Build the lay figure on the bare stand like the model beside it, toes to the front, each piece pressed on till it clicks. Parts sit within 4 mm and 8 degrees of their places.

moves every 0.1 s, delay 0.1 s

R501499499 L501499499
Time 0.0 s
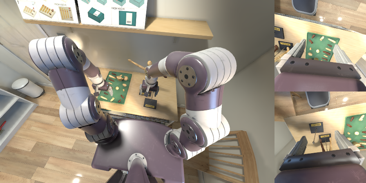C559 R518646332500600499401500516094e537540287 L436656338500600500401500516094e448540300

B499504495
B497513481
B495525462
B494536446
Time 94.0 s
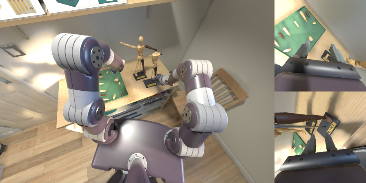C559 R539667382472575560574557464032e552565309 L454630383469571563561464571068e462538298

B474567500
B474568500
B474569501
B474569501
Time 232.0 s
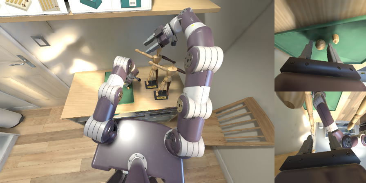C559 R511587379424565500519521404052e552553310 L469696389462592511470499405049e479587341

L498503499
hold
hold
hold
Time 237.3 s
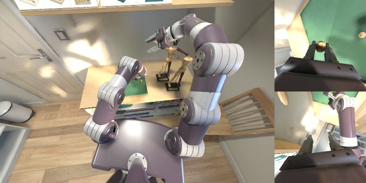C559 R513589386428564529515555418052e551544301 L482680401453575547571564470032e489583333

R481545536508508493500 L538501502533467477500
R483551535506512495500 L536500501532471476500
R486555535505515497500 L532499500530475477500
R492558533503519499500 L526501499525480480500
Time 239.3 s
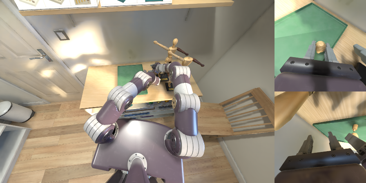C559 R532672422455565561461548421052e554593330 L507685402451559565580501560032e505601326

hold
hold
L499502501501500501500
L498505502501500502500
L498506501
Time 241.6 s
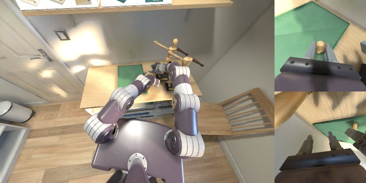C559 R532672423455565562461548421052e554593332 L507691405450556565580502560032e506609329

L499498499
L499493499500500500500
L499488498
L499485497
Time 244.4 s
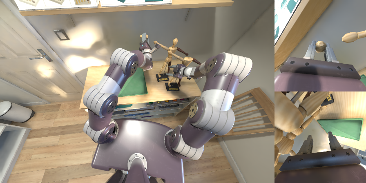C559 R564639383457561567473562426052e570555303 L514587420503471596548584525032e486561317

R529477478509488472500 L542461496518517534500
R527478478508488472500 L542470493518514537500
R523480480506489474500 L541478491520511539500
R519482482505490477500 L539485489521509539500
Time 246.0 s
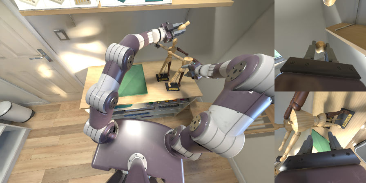C559 R584624368482570569545568442052e566540281 L568570401595497532470451582032e482558321

L517508485540508527500
L516508485541509526500
L516509485541511525500
L515511486541511525500
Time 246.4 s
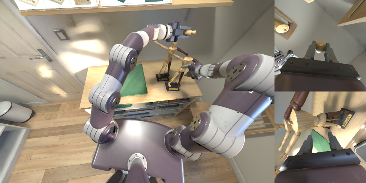C559 R584624368482570569545568442052e566540281 L575574396596515525501412547032e485559320

L514512487541512525500
L514512487541513524500
L514513487540514524500
L513514488541516524500
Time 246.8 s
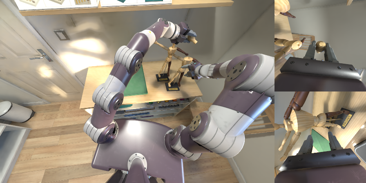C559 R584624368482570569545568442052e566540281 L582580390590537522542412479032e490560320

L512514489541517523500
L512514489539517523500
L511512490536517521500
L510510491532516519500
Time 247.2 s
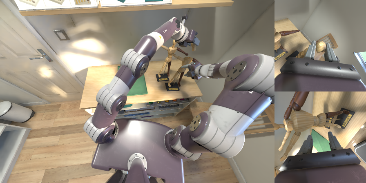C559 R584624368482570569545568442052e566540281 L588586386581552527552457426032e496562317

L507509493527513516500
L505507495520510512500
L502504496512506507500
hold
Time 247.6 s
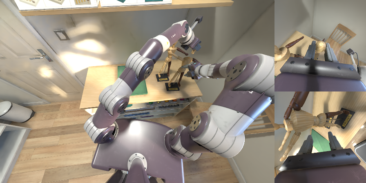C559 R584624368482570569545568442052e565540281 L591590384575559532541497409032e500563315

hold
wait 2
L499499499500500500500
R498498499
hold
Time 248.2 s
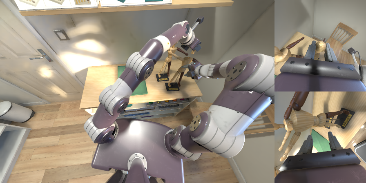C559 R584624368482570569545568442052e566540281 L591590384574559532541499409032e500563315

hold
hold
L498507499
L498513499501501501500
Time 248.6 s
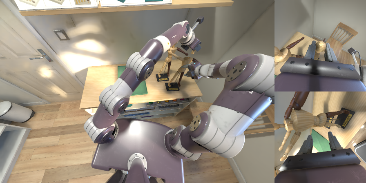C559 R583624368482570569545568442052e565540281 L592590384574559532541499409032e500564315

L498510499
hold
hold
L499499498
hold
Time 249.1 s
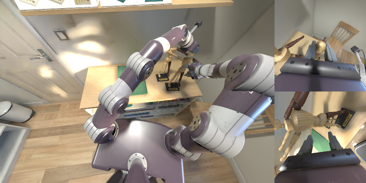C559 R583624368482570569545568442052e565540281 L591594384574559532540500408032e500564315

hold
hold
L498502501
L497505502
L497507503501500500500
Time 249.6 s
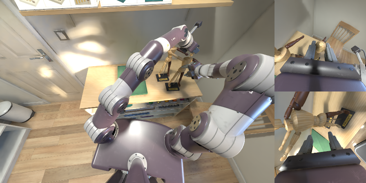C559 R583624368482570569545568442052e565540281 L592595384574559532540500408032e500564315

L497506502
L497505501
L498503500
L498503499
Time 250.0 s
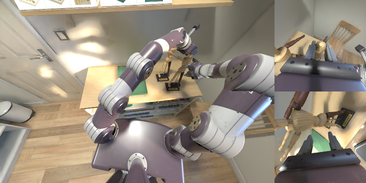C559 R583624368482570569545568442052e565540281 L591598385574559532540501408032e500565315

L499503499
L499504499
L499504499
L499503499
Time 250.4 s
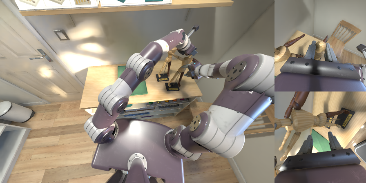C559 R583624368482570569545568442052e565540281 L591600385574559532540501408032e500565316

hold
hold
L499503499
L499507500500500501500
L499510500
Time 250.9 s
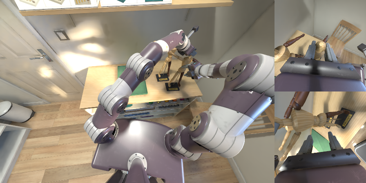C559 R583624368482570569545568442052e565540281 L591601385574559532540501408032e500565316

R499500499 L499512500
hold
L500512500498500502500
L500507500
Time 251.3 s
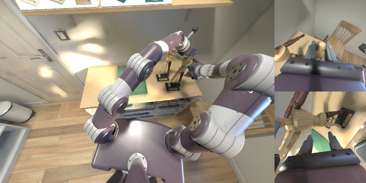C559 R584624368482570569545568442052e566540282 L591601386574558533540501408032e501565317

L499503500499500501500
L499502500
hold
L499502499
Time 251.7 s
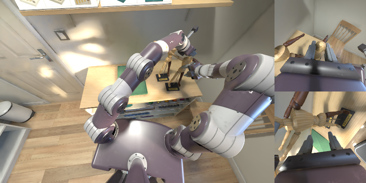C559 R584624368482570569545568442052e566540281 L591601386574559532540500408032e501565316

hold
L499501499
L498499499
L498496499
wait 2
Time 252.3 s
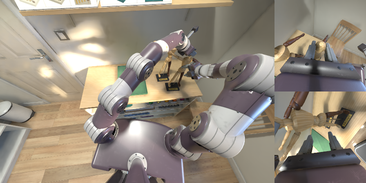C559 R583624368482570569545568442052e565540281 L591601385574560532540500408032e500565316

L498496499501500499500
hold
hold
L498496499501500500510
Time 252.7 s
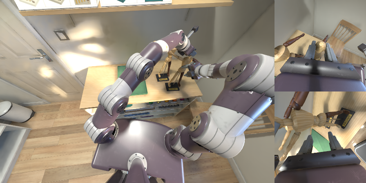C559 R583624368482570569545568442052e565540281 L591601385574559532540500408032e500565315

L498496499501500499509
hold
hold
L498500499
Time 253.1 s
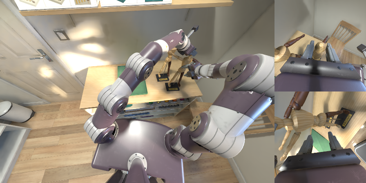C559 R583624368482570569545568442052e565540281 L591600386574558533540501408041e500565316

R497501496499498498500 L492495496
R494504490498495496500 L483489492499500501500
R491507484497492495500 L472486486496499501500
R489509480496490494500 L463488482492499501500
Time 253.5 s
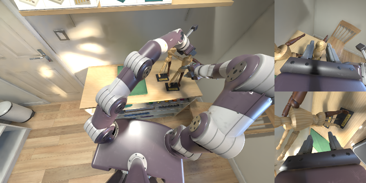C559 R582625366482572567548566443052e565540280 L588598384574559532540500408041e497561313

R488511479495489494500 L454494478484498502500
R489511479495489494500 L446502474475497503500
R491510481496489494500 L443507472472495503500
R492508483497491495500 L443508472472494502500
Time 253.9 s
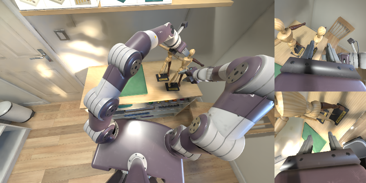C559 R579629358478577560562558447052e564539279 L571596376572566522543482412041e486550308

R493506486497493496500 L443508473473493502500
R494504489497494497500 L441508473473492502500
R496502494 L445507474475491502500
L452506477479492501500
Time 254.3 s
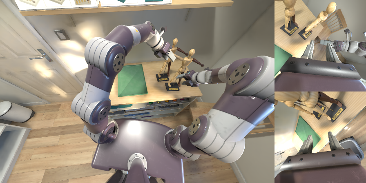C559 R576632353477581554571552453052e563539277 L547598365570572503552452430041e474543303

L463504482484493501500
L474503487488495501500
L485501492492497501500
hold
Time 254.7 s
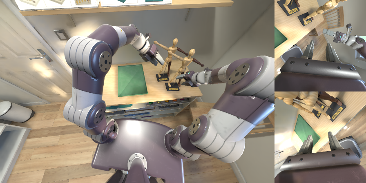C559 R576633352476581553571552453052e564539278 L532600358570571493559438449041e467540299

hold
hold
hold
hold
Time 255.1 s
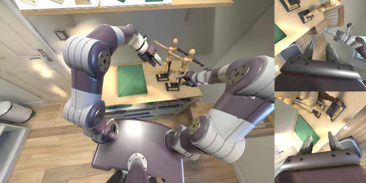C559 R576633352476581553571552453052e563539277 L530600357569572492560436452041e467540299

hold
hold
hold
hold
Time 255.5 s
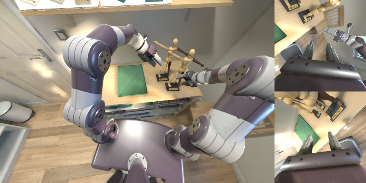C559 R576633352477581553571552453052e563539277 L530600357569572492560436452041e467540299

hold
hold
hold
hold
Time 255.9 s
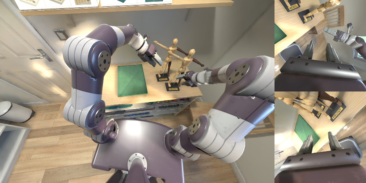C559 R576633352476581553571552453052e563539277 L530600357569572491560436452041e467540299

done
